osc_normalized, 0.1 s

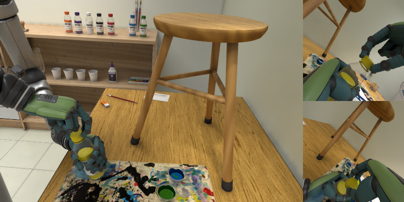R 485 34 183, 22 13 -97, 81 53 26, 22, tips 16 29 124, 25 65 125, 5 67 125, -10 43 56, -22 42 51. L 526 12 111, 52 -85 -2, -82 -49 -29, 6, tips 15 -31 122, 21 -56 123, 4 -47 121, -12 -52 120, -28 -66 109. Camera 810 -314 526, -29 83 -48, 93 35 4

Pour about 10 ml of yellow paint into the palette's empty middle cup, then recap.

[-0.006, 0.002, -0.002, -0.070, -0.043, 0.305, 0.86, 0.000, 0.000, 0.000, 0.000, 0.000, 0.000, 0.000, 0.000, 0.000, 0.000, 0.000, 0.000, 0.000, 0.000, 0.000, 0.000, 0.000, 0.000, 0.000, 0.000, 0.000, 1.00, 0.000, 0.000, 0.000, 0.000, 0.000, 0.000, 0.000, 0.000, 0.000, 0.000, 0.000, 0.000, 0.000, 0.000, 0.000]
